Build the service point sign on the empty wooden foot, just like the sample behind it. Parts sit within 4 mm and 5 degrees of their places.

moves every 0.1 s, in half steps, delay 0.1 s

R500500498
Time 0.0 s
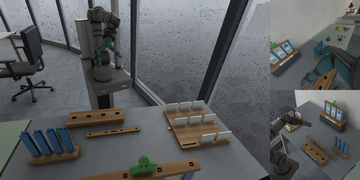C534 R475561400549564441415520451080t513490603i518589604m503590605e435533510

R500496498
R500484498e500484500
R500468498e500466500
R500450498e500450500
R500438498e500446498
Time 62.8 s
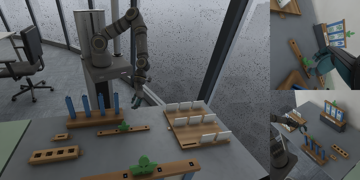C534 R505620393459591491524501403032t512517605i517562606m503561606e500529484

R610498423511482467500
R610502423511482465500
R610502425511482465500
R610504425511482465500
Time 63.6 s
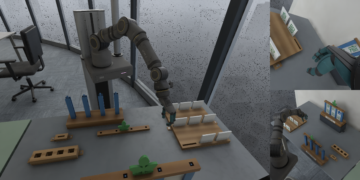C534 R544621368495600499544501410032t512517605i517562606m503561606e492536449

R532504477
R511504493
hold
hold
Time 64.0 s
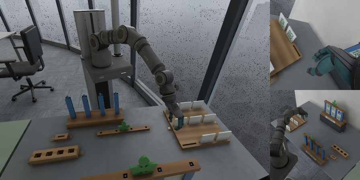C534 R550622364499600500545500411032t512517605i517562606m503561606e491544443

hold
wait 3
B500502499
B501510495
B502521490
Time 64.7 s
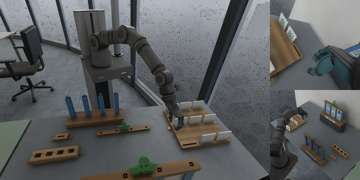C534 R550622364499600500545500411032t512517605i517562606m503561606e492544443

B502533485
B503543480
B504552475
B506559471
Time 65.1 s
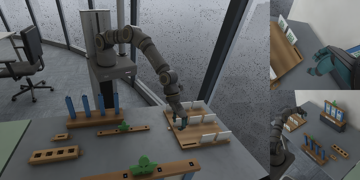C534 R555622364499600500542500409032t512517605i517562606m503561606e500544446

B506565468
B507570466
B507572465
B507572465
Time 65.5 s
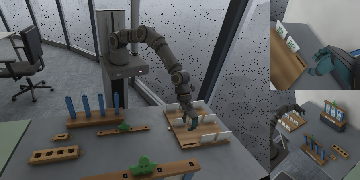C534 R567622364499600500534500406032t512517605i517562606m503561606e519544449

B506571466
R498498498500500498500 B506568468
B506562470
B505555473
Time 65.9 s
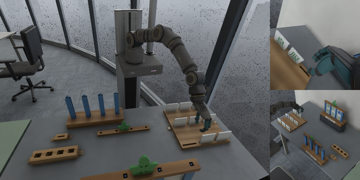C534 R581622362499600500525500403032t512517605i517562606m503561606e541544452

B504546477
B503536483
B502525488
B501514493
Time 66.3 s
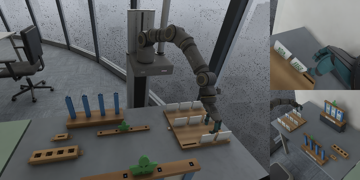C534 R590622360500600500518500402032t512517605i517562606m503561606e556544452

hold
hold
hold
hold
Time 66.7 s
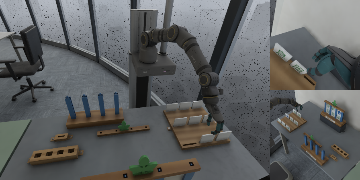C534 R591622359500600500517500401032t512517605i517562606m503561606e559544452

hold
hold
hold
R504512502
R508526501498498502500
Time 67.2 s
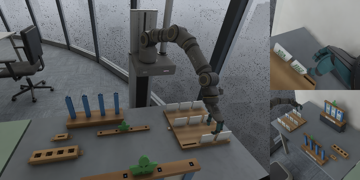C534 R591622359500600500517500401032t512517605i517562606m503561606e559544452

R510536503
R508538501498498504500
R504528500
R500518500
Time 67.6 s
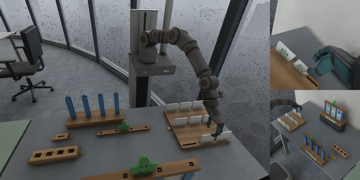C534 R593627360499600499518499402032t512517605i517562606m503561606e560548452

hold
R498502500
hold
hold
